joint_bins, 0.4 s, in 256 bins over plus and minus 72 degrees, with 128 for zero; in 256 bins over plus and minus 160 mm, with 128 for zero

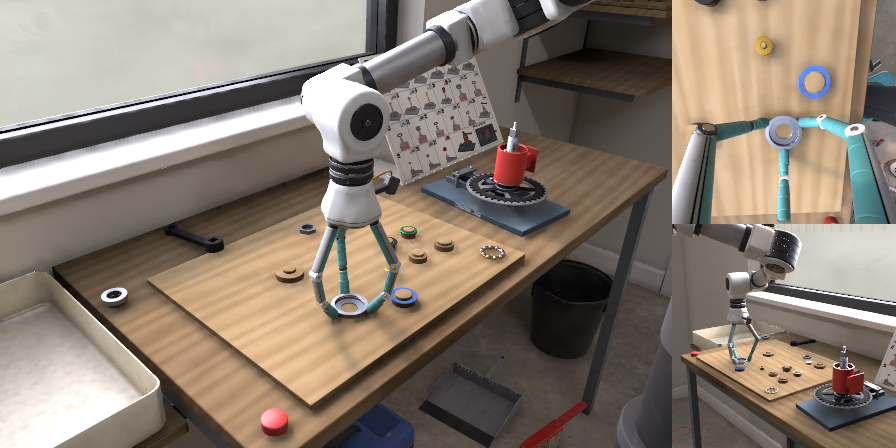R joints 57 55 -86 103 -115 73 108, 410 -221 24, 0 0 -100, -55 83 0, 51, tips 0 -32 199, 28 16 199, -28 16 199. Torso joints 502. Base. Camera 168 462 532, 32 -83 -46, -93 -36 0

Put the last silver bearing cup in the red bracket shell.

130 129 129 131 130 131 128 53 128 128 128 127 128 128 128 128 128 128 128 128 128
